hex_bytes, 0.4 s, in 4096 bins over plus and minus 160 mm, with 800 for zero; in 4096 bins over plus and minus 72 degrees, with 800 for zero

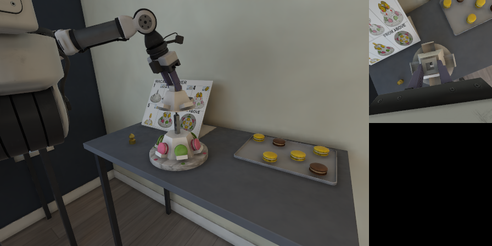R -41 92 678, 32 90 28, 65 1 -76, 34. Base. Camera 1225, -2 32 95, 100 5 0

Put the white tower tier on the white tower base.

7EA7BF853800800800C8E800800800
